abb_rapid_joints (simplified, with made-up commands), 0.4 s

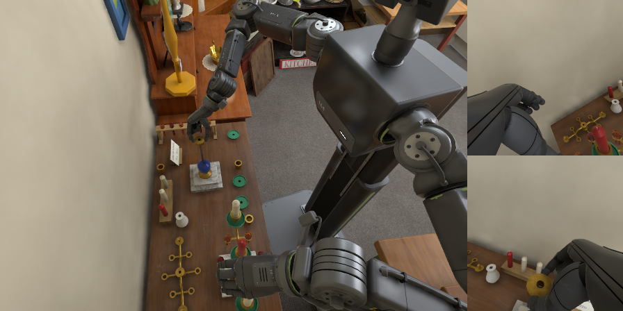R joints 79 69 -104 126 30 -42 107, 481 -186 261, 10 49 -87, 98 -21 0, 20, tips 12 16 105, 12 59 106, 6 38 53, -9 35 47, -18 35 43. L joints 43 79 -29 122 82 -63 34, 476 282 420, 3 -27 -96, -98 17 -8, 81, tips 13 10 103, 18 -89 104, 3 -90 105, -11 -90 102, -24 -88 86. Torso joints 835. Base. Camera 534 386 951, -17 -55 -81, -95 30 0
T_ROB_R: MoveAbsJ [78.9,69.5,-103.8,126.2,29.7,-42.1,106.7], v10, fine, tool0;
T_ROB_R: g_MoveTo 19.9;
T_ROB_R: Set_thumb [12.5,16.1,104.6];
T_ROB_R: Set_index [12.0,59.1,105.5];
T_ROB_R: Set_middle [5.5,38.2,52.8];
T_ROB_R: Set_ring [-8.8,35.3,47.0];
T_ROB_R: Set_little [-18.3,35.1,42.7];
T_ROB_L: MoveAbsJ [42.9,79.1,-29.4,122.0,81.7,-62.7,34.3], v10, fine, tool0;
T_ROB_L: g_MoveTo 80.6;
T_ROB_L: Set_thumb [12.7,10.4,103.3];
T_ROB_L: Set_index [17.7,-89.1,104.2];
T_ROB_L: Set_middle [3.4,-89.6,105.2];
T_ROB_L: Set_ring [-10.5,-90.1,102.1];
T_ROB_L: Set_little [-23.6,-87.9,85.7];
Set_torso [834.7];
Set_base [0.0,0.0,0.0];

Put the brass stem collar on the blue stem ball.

T_ROB_R: MoveAbsJ [67.1,63.7,-105.1,116.7,12.0,-36.4,118.0], v200, fine, tool0;
T_ROB_R: g_MoveTo 4.4;
T_ROB_R: Set_thumb [13.3,29.2,101.5];
T_ROB_R: Set_index [13.9,46.6,102.5];
T_ROB_R: Set_middle [5.5,37.8,52.8];
T_ROB_R: Set_ring [-8.8,36.3,47.0];
T_ROB_R: Set_little [-18.0,35.1,42.6];
T_ROB_L: MoveAbsJ [42.7,79.2,-29.5,122.0,81.7,-62.5,34.3], v10, fine, tool0;
Set_torso [835.7];
Set_base [0.0,0.2,0.0];
